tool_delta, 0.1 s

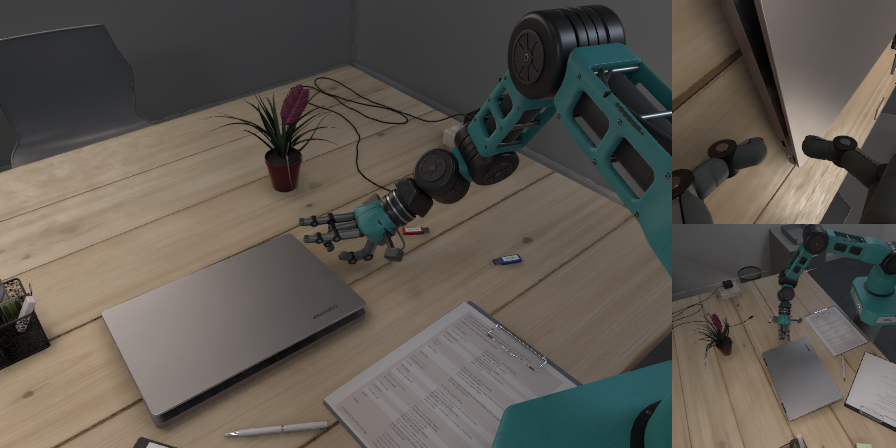R 3 638 711, -76 64 -10, -61 -76 -24, 21, tips 0 -18 107, 19 85 109, 0 18 109, -19 85 109. Camera 676, 1 63 78, 100 -1 0

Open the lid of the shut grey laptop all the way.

R505497488496501527501t500499501i500501499m500500500r500501499
